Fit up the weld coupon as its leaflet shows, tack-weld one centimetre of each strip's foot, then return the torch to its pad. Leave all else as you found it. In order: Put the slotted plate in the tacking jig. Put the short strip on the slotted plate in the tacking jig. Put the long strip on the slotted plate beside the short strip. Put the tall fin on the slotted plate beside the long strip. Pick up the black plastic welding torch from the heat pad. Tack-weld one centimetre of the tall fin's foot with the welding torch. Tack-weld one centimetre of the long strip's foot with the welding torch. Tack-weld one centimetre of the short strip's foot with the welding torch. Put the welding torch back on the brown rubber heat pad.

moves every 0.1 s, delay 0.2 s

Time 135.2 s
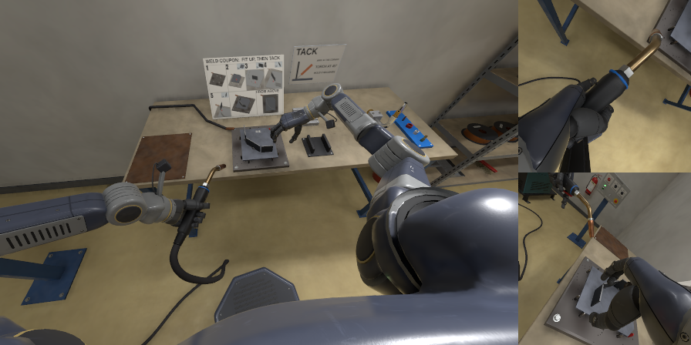C555 R525628387476597500404476489060t515510625i523584625m506585625r490540566l479539559e584582321 L464628305587550497544420459000t536426594i528360601m505466574r491471570l474473569e376545255

hold
hold
hold
hold
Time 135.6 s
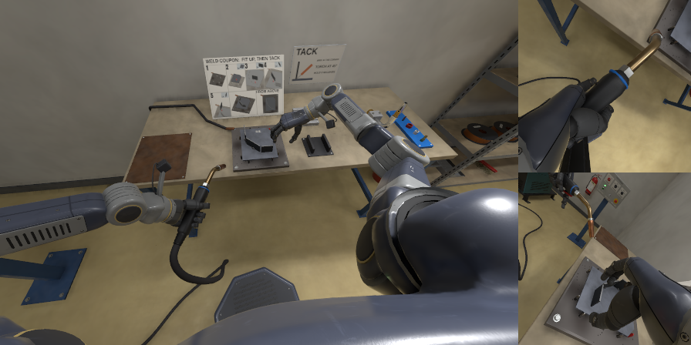C555 R525628387476597500404476489060t515510625i523584625m506585625r490540566l479539559e584582321 L464628305587550497544420459000t536426594i528360601m505466574r491471570l474473569e376545255

hold
hold
hold
hold
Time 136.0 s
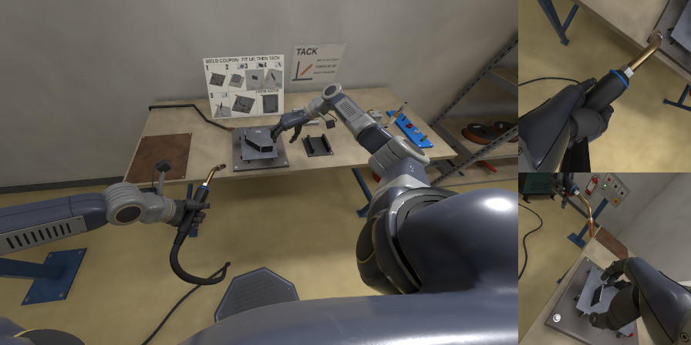C555 R525628387476597500404476489060t515510625i523584625m506585625r490540566l479539559e584582321 L464628305587550497544420459000t536426594i528360601m505466574r491471570l474473569e376545255

hold
hold
hold
R504499499500502500500 L509497498499498501500
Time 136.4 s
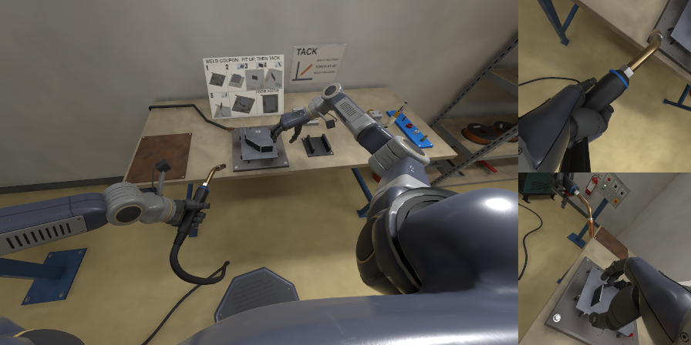C555 R525628387476597500404476489060t515510625i523584625m506585625r490540566l479539559e584582321 L464628305587550497544420459000t536426594i528360601m505466574r491471570l474473569e376545255

R507499499500503500500 L520496499499496501500
R511499500500505500500 L532495500498495501500
R514499500500506500500 L541495502498494501500
R517500501500508500500 L547496505499492500500
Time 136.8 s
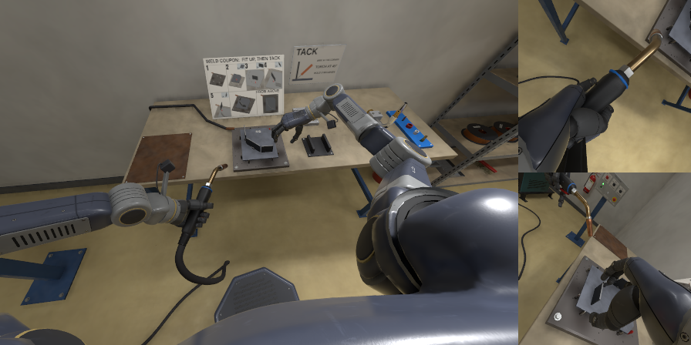C555 R526627387476597500403476491060t515510625i523584625m506585625r490540566l479539559e586582320 L468627306587550499545420460000t536426594i528360601m505466574r491471570l474473569e377545259

R519500502500509500500 L548498509499491500500
R519499501500510500500 L547499513499491500500e527560534
R520499501501510500500 L546499515498492500500e531571526
R520499501501510500500 L544501517498491500500e539562523
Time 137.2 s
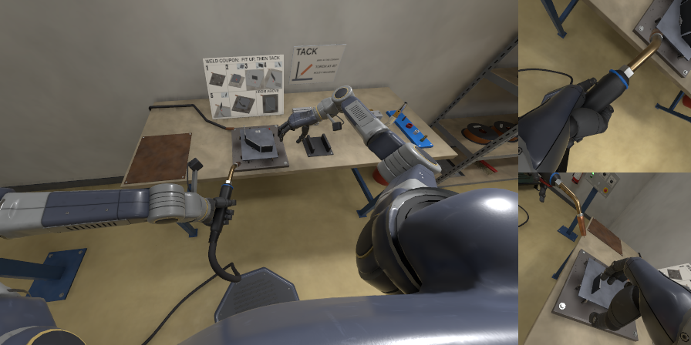C555 R533628388476597503403476502060t515510625i523584625m506585625r490540566l479539559e590583316 L487626309587549507549420465000t536426594i528360601m505466574r491471570l474473569e387554277

R520498501500510500500 L543502519499491500500e545552519
R519499501500510500500 L542503522498492500500e546546514
R517499501500509500500 L540504525498492500500e548541509
R514499501500507500500 L535505524499493500500e545532505
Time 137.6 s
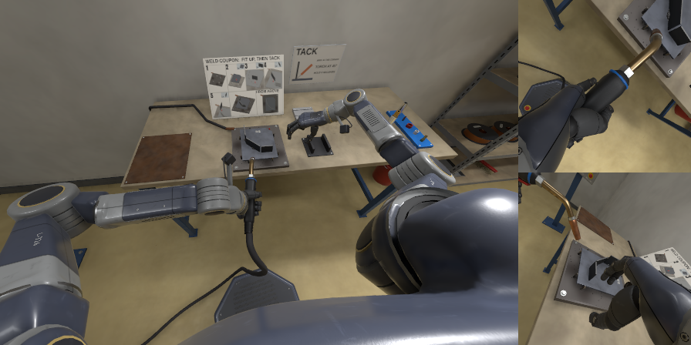C555 R542628390477597507405476517060t515510625i523584625m506585625r490540566l479539559e595585310 L508628317586548517551419471000t536426594i528360601m505466574r491471570l474473569e404583287

R511499500500506500500 L529504522499493500500e539523503
R507499499500504500500 L521502518499495500500e530516501
R505499499500503500500 L513501512499496500500e521512499
L505499506e510506499
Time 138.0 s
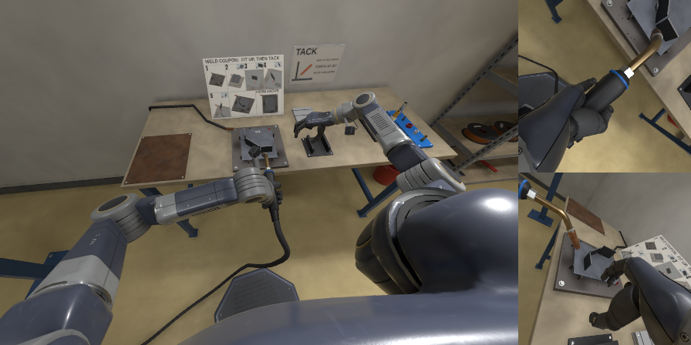C555 R549628391477597509407475529060t515510625i523584625m506585625r490540566l479539559e598585306 L524631329584548525554419477000t536427594i528360601m505466574r491471570l474473569e423597289

R500498498 Le503501500
L499496499
L499496498498499500500
hold
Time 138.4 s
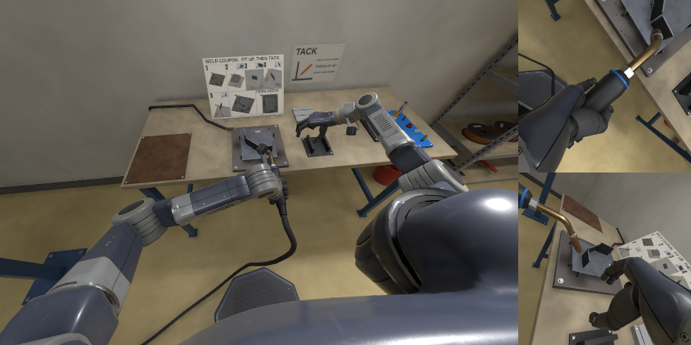C555 R550628391477597510408475531060t515510625i523584625m506585625r490540566l479539559e599586305 L527632333583548528554419478000t536427594i528360601m505466574r491471570l474473569e429601288

hold
R499499498
hold
R498499497 L498497498
hold
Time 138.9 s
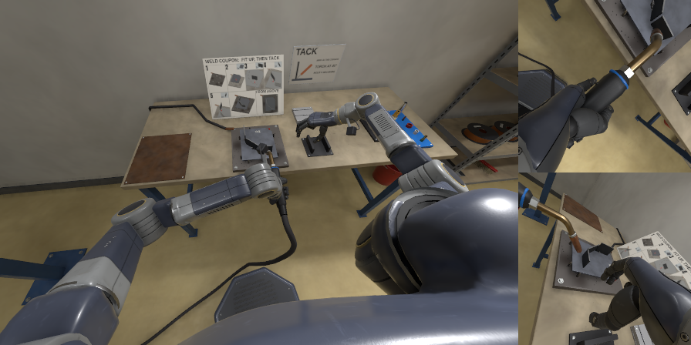C555 R551628391477597510408475531060t515510625i523584625m506585625r490540566l479539559e599586305 L528632332583548528554419478000t536427594i528360601m505466574r491471570l474473569e429601288

hold
hold
L498502501
L497506504498500499500
L497508505e501511492
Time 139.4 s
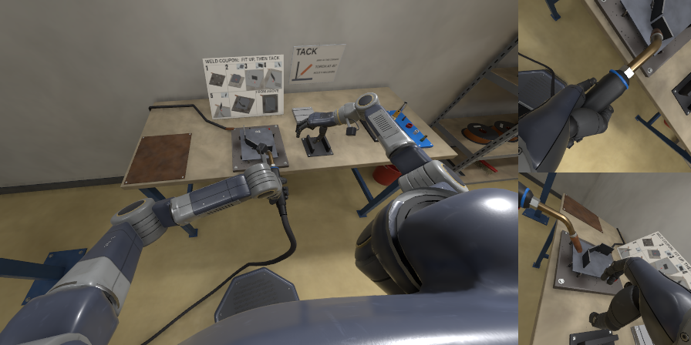C555 R550628391477597510408475531060t515510625i523584625m506585625r490540566l479539559e599586305 L527632332583548528554419478000t536427594i528360601m505466574r491471570l474473569e429601288

L497507505
L498506504
L498503504499499500500
L498501501
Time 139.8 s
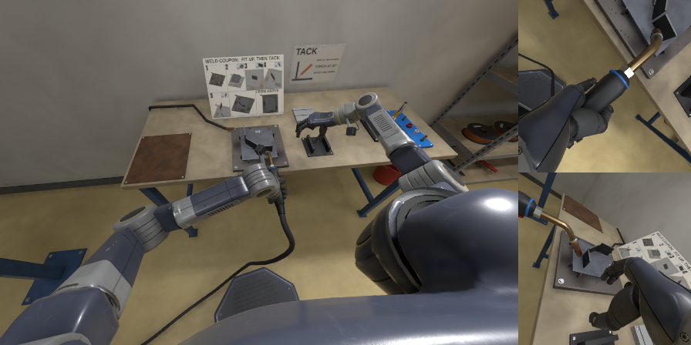C555 R550628391477597510408475531060t515510625i523584625m506585625r490540566l479539559e599586305 L527636335584547527553418478000t536427594i528360601m505466574r491471570l474473569e429604286

hold
hold
L499497498
hold
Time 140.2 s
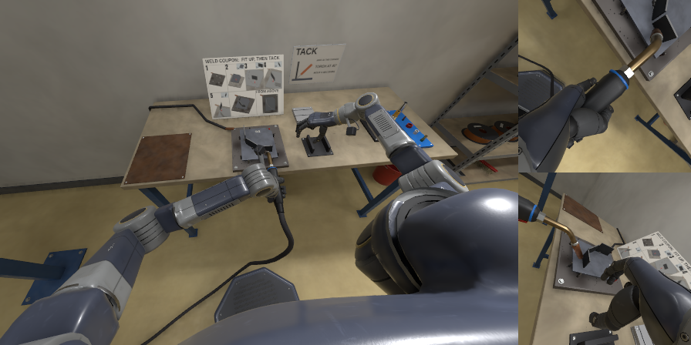C555 R550628391477597510408475531060t515510625i523584625m506585625r490540566l479539559e599586305 L526637337584547527553418478000t536427594i528360601m505466574r491471570l474473569e429605285

hold
L499497499
L499496499
hold
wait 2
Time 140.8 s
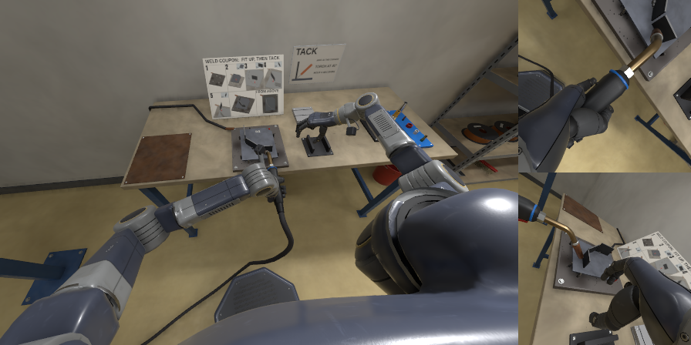C555 R550628391477597510408475531060t515510625i523584625m506585625r490540566l479539559e599586305 L526637337584547527553418478000t536427594i528360601m505466574r491471570l474473569e429605285

Lt503500504i496511510r500499495
Lt502500504i495508508
Lt500500504i496512510
Lt498497499i498513509
L499498499498499500500t497494494i499513508
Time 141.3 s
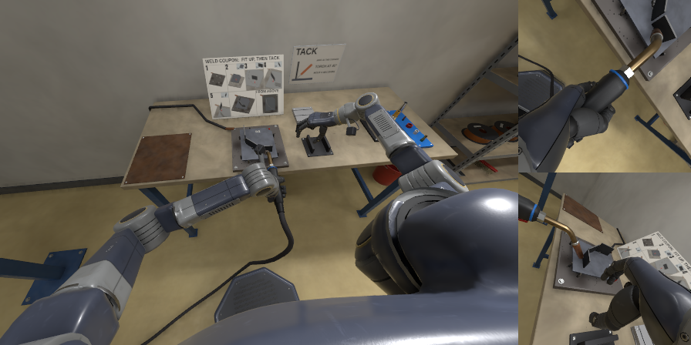C555 R550628391477597510408475531060t515510625i523584625m506585625r490540566l479539559e599586305 L527637337584547527553418478000t538429600i524368609m505466574r491471570l474473569e429605285

Lt497494494i499513508
L499497498t497494494i499514507
Lt497494494i499514506
Lt498494494
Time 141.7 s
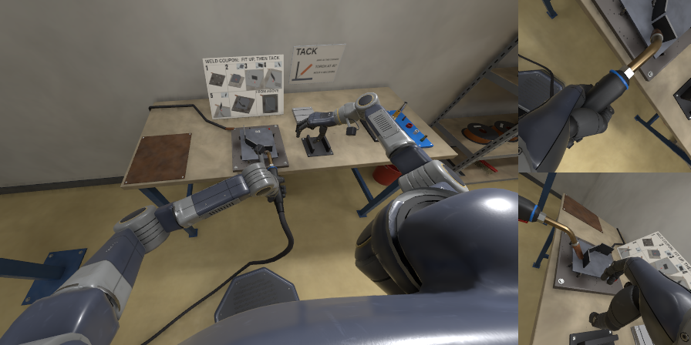C555 R550628391477597510408475531060t515510625i523584625m506585625r490540566l479539559e599586305 L527637337584547527553418478000t536428598i522382618m505466574r491471570l474473568e429605285

hold
hold
hold
hold
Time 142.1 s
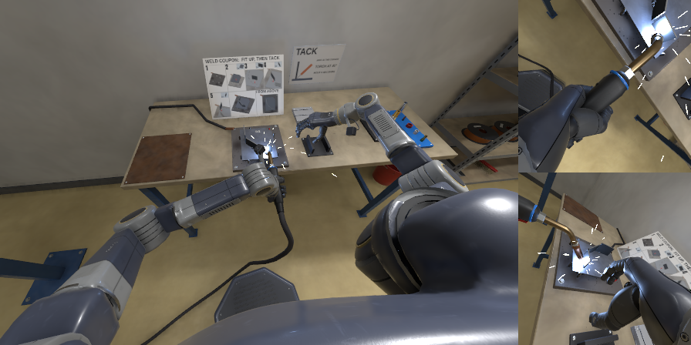C555 R550628391477597510408475531060t515510625i523584625m506585625r490540566l479539559e599586305 L527637337584547527553418478000t534427596i522391622m505466574r491471570l474473568e429605285

hold
hold
hold
hold
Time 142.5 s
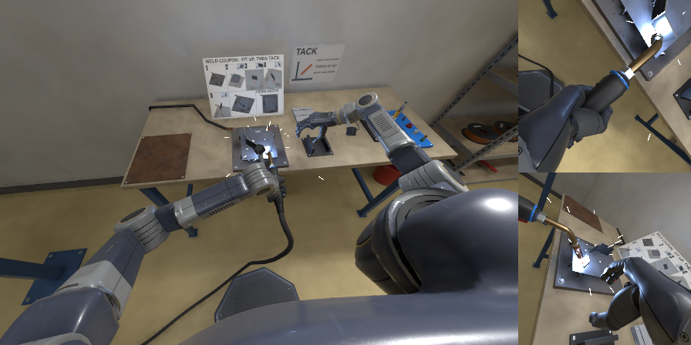C555 R550628391477597510408475531060t515510625i523584625m506585625r490540566l479539559e599586305 L527637337584547527553418478000t534427596i522391622m505466574r491471570l474473568e429605285

Lt506500502i499512503
Lt505500502i500514504
Lt503499501i500511503
Lt499496497i500505502r501499494
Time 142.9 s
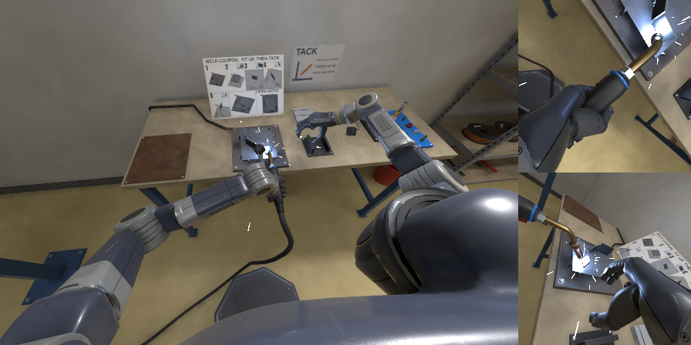C555 R550628391477597510408475531060t515510625i523584625m506585625r490540566l479539559e599586305 L527637337584547527553418478000t537428598i521395623m505467574r491471570l474473568e429605285

Lt497493493i500503501
Lt497493493i500503501
Lt497493492
hold
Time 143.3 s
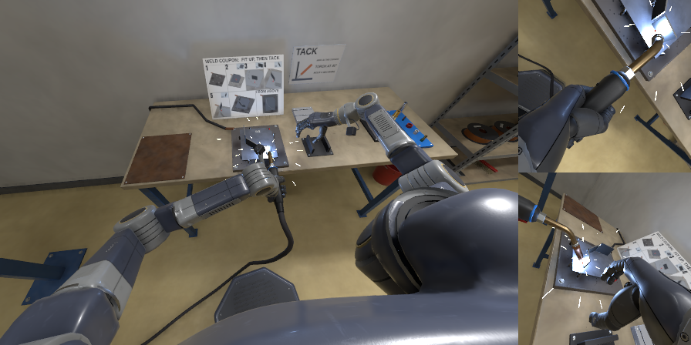C555 R550628391477597510408475531060t515510625i523584625m506585625r490540566l479539559e599586305 L527637337584547527553418478000t537428598i522397624m505467574r491471570l474473568e429605285

hold
hold
hold
hold
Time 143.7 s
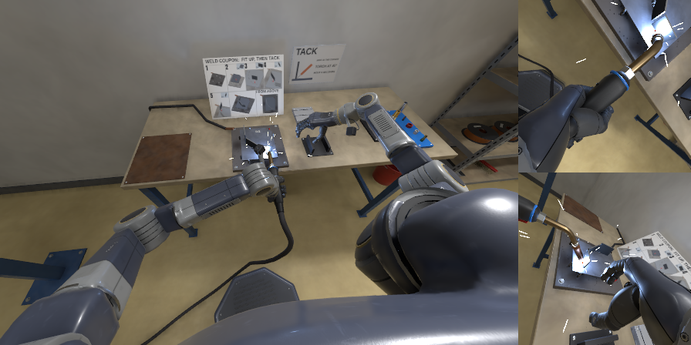C555 R550628391477597510408475531060t515510625i523584625m506585625r490540566l479539559e599586305 L527637337584547527553418478000t536427595i522396624m505467574r491471570l474473568e429605285

hold
hold
hold
hold
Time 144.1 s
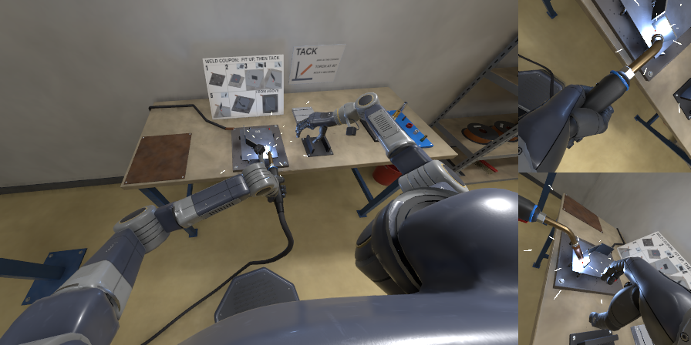C555 R550628391477597510408475531060t515510625i523584625m506585625r490540566l479539559e599586305 L527637337584547527553418478000t536427595i522396624m505467574r491471570l474473568e429605285

hold
hold
hold
hold
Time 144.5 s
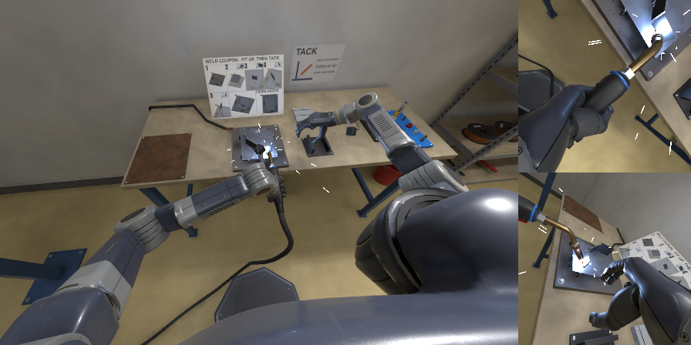C555 R550628391477597510408475531060t515510625i523584625m506585625r490540566l479539559e599586305 L527637337584547527553418478000t536427595i522396624m505467574r491471570l474473568e429605285

hold
hold
hold
hold
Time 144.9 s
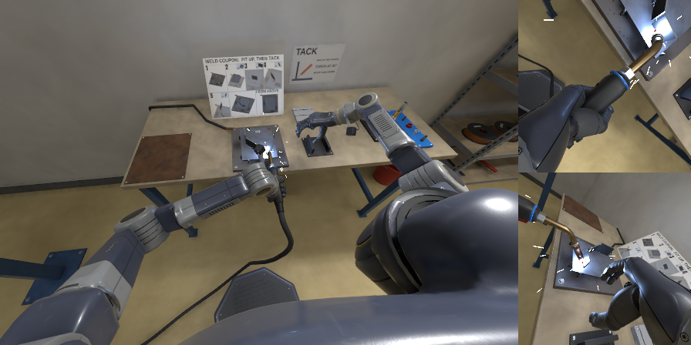C555 R550628391477597510408475531060t515510625i523584625m506585625r490540566l479539559e599586305 L527637337584547527553418478000t536427595i522396624m505467574r491471570l474473568e429605285

hold
hold
hold
hold
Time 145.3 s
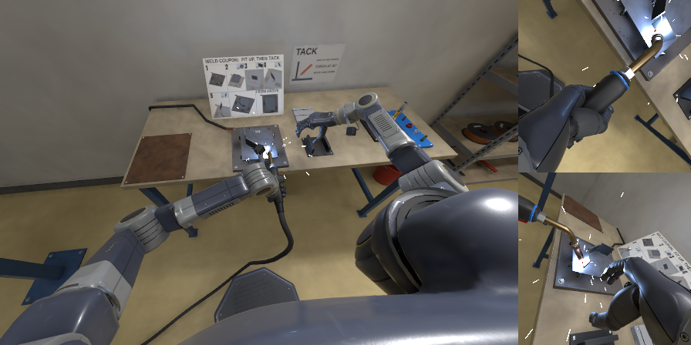C555 R550628391477597510408475531060t515510625i523584625m506585625r490540566l479539559e599586305 L527637337584547527553418478000t536427595i522396624m505467574r491471570l474473568e429605285

hold
hold
hold
hold
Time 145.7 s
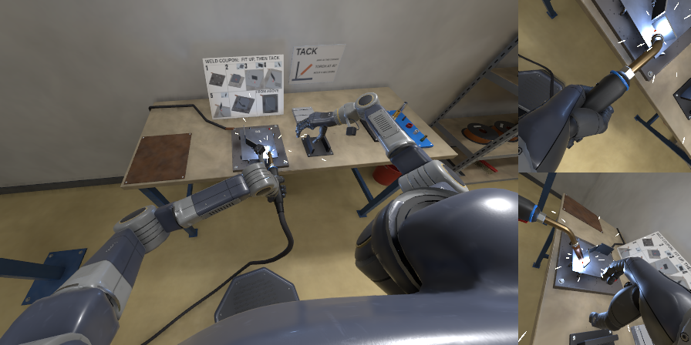C555 R550628391477597510408475531060t515510625i523584625m506585625r490540566l479539559e599586305 L527637337584547527553418478000t536427595i522396624m505467574r491471570l474473568e429605285

hold
hold
Lt504500504i501489496
Lt502500504i502492497
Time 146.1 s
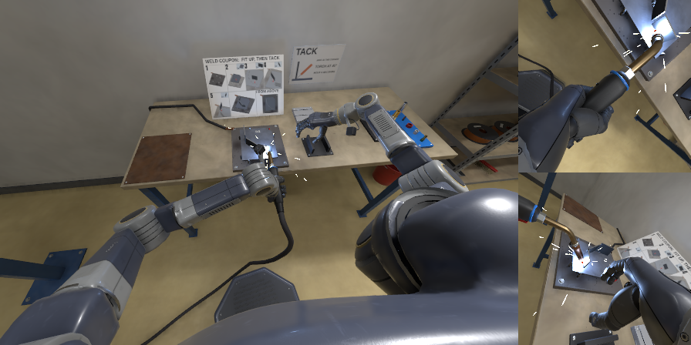C555 R550628391477597510408475531060t515510625i523584625m506585625r490540566l479539559e599586305 L527637337584547527553418478000t536427595i522396624m505467574r491471570l474473568e429605285

Lt500499503i503494497
Lt498496498i504495497
Lt497493493i504495496
Lt497493493i503495496
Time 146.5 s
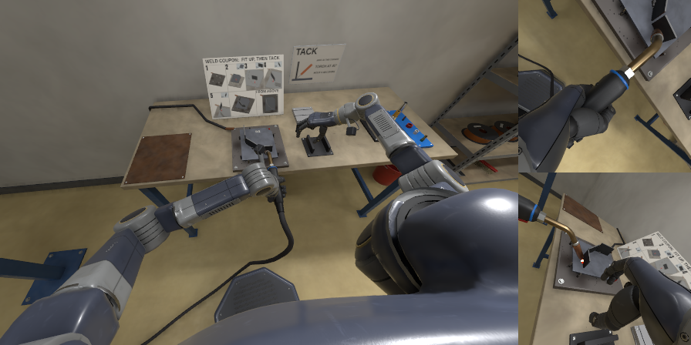C555 R550628391477597510408475531060t515510625i523584625m506585625r490540566l479539559e599586305 L527637337584547527553418478000t538430601i524387620m505466574r491471570l474473568e429605285

Li501494496
Lt497495494i499490494
hold
hold
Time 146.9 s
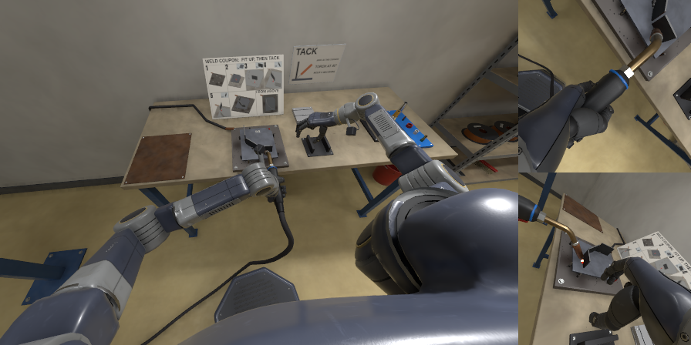C555 R550628391477597510408475531060t515510625i523584625m506585625r490540566l479539559e599586305 L527637337584547527553418478000t536427597i527379615m505466574r491471570l474473568e429605285

hold
L499491491499500501500e503504497
L498486485500500503500e505509494
L494486485503500507500e506508495
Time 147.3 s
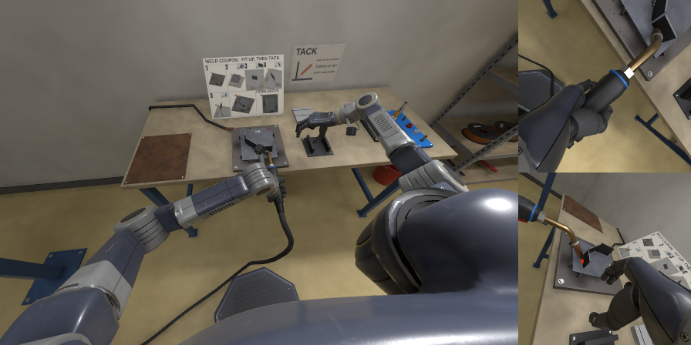C555 R550628391477597510408475531060t515510625i523584625m506585625r490540566l479539559e599586305 L526637337584547527553418478000t534426595i526372611m505466574r491471570l474473568e429605285

L490489487506501510500e506506496
L487491488507501513500e505505496
L486492488508501515500e506505497
L484492489509502516500e505505497
